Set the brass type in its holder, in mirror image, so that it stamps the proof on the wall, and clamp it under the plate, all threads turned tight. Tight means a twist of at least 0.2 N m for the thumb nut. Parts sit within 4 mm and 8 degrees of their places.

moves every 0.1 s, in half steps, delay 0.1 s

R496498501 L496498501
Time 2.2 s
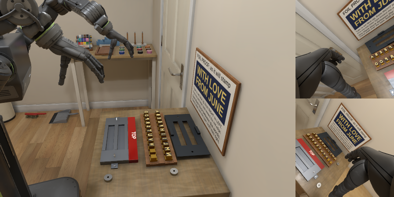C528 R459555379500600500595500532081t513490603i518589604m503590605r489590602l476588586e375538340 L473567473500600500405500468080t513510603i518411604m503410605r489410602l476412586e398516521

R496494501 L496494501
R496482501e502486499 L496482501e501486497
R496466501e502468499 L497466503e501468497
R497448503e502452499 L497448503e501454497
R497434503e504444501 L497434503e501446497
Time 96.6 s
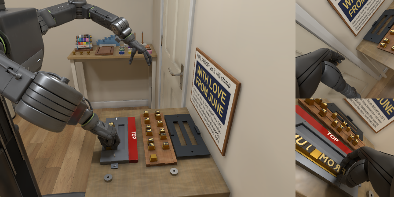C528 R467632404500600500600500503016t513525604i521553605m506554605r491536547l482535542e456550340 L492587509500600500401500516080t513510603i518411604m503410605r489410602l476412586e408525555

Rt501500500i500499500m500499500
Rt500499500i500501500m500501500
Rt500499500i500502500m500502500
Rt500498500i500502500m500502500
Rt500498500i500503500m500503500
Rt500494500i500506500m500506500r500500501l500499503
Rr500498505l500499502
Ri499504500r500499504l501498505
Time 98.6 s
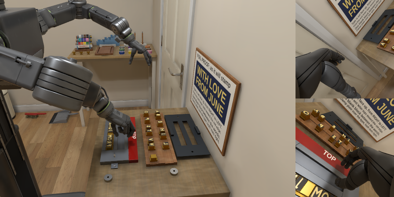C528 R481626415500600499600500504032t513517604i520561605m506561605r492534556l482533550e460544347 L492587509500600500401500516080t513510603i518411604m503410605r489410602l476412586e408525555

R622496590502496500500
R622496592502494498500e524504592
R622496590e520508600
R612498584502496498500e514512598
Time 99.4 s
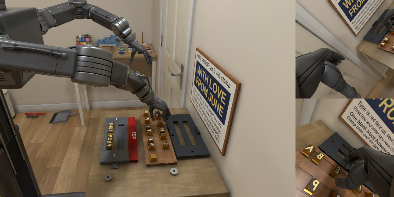C528 R516626441499600500600501508032t513517604i520561605m506561605r492534556l482533550e467545375 L492587510500600500401500516080t513510603i518411604m503410605r489410602l476412586e408525555

hold
hold
hold
hold
R498516498500498500500t500505500i500495500m500496500
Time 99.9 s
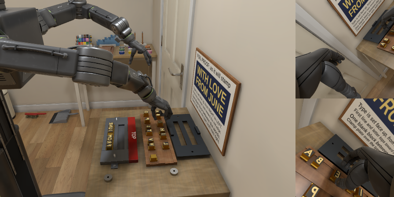C528 R517626442500600500600500509032t513517604i520561605m506561605r492534556l482533550e467546377 L492587509500600500401500516080t513510603i518411604m503410605r489410602l476412586e408525555

R496532500
R494534500e494538506
R496526498t500504500i500495500m500496500e494536502
Ri500495500m500496500e496526500
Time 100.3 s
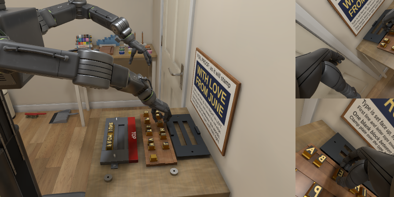C528 R517629442500600500600500509024t513521604i520557605m506558605r492534556l482533550e467549378 L492587510500600500401500516080t513510603i518411604m503410605r489410602l476412586e408525555

R498506496t500503500i500495500
Rt500499500m500496500
Ri500501500m500496501
Rt500504499i500498499m500499500
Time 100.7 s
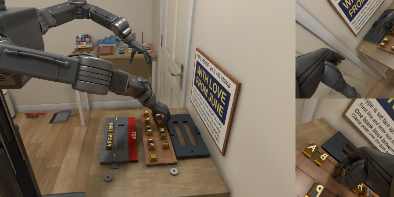C528 R517631442500600500600500509018t513523604i520553606m506555605r492534556l482533550e466552378 L492587510500600500401500516080t513510603i518411604m503410605r489410602l476412586e408525555

Rt501513497i499494498m499498498r500500498l500500498
Rt502521494i499490497m499494496
R498496498t502521493i498490497m499492496r500500497l501500498
R498490498i498489496m500491496l501500498
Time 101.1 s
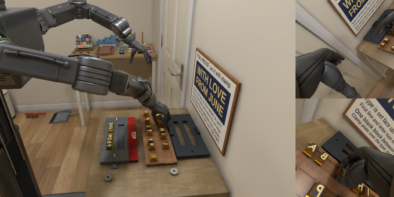C528 R517631442500600500600500510016t513525604i520552605m505554605r492534554l482533549e466552378 L492587510500600500401500516080t513510603i518411604m503410605r489410602l476412586e408525555

R498482498i498488496r500500498
R498470498r500500498l500500498
R494460498r500500498l500500498
R476456498
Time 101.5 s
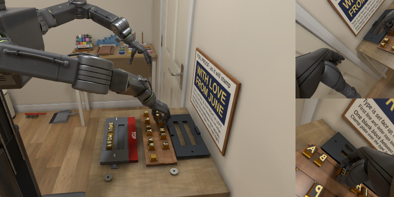C528 R517630442500600500600500510015t513525604i520552605m506553604r492534552l483533547e467551377 L492587510500600500401500516080t513510603i518411604m503410605r489410602l476412586e408525555

R452460496r500500498l500500498
R420474496
R394486496e500484476
R378494494r500501498l500501499e500484482
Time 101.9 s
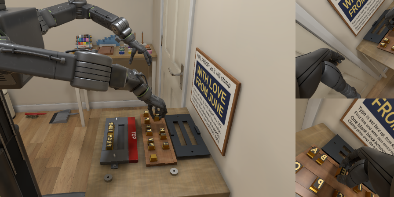C528 R511623442500600500600500509015t513525604i520552605m506553604r492534550l482533544e467547373 L492587510500600500401500516080t513510603i518411604m503410605r489410602l476412586e408525555

R372496494e500488488
R368498494e500494494
R370500494e504480512
R386510494e506476526
